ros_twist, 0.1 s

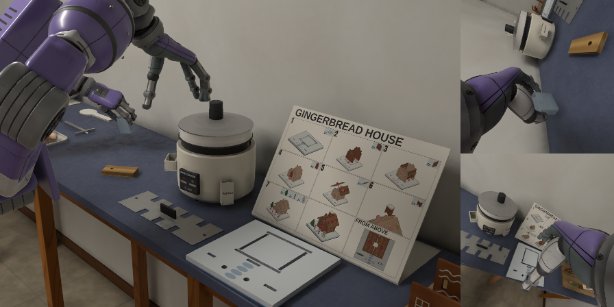R 406 -264 371, 0 0 -100, 100 0 0, 96, tips 15 -12 123, 21 106 124, 4 106 125, -13 107 122. L 594 380 116, 60 11 -79, -35 93 -14, 45, tips 15 -16 124, 23 -76 125, 6 -76 125, -10 -42 56. Base. Camera -124 -1178 678, 55 75 -37, 81 -59 1

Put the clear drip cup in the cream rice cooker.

right_twist: {linear: {x: 0.000, y: 0.000, z: 0.000}, angular: {x: 0.00, y: 0.00, z: 0.00}}
right_gripper: {position: 0.096}
right_thumb: {thumb_x: 0.000, thumb_y: 0.000, thumb_z: 0.000}
right_index: {index_x: 0.000, index_y: 0.000, index_z: 0.000}
right_middle: {middle_x: 0.000, middle_y: 0.000, middle_z: 0.000}
right_ring: {ring_x: 0.000, ring_y: 0.000, ring_z: 0.000}
left_twist: {linear: {x: -0.037, y: -0.193, z: 0.022}, angular: {x: 0.01, y: -0.14, z: -0.69}}
left_gripper: {position: 0.030}
left_thumb: {thumb_x: 0.000, thumb_y: 0.000, thumb_z: 0.000}
left_index: {index_x: 0.000, index_y: 0.000, index_z: 0.000}
left_middle: {middle_x: 0.000, middle_y: 0.000, middle_z: 0.000}
left_ring: {ring_x: 0.000, ring_y: 0.000, ring_z: 0.000}
cmd_vel: {linear: {x: 0.000, y: 0.000}, angular: {z: 0.00}}
